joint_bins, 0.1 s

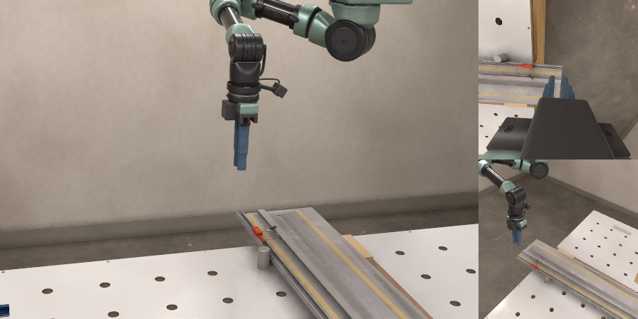R joints 43 104 -96 130 -83 77 -94, 343 113 150, 0 -1 -100, 1 -100 1, 14. Torso joints 668. Camera 815 1504 690, -30 -89 -34, -95 30 5

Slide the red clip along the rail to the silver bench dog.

117 123 118 126 117 124 135 44 128
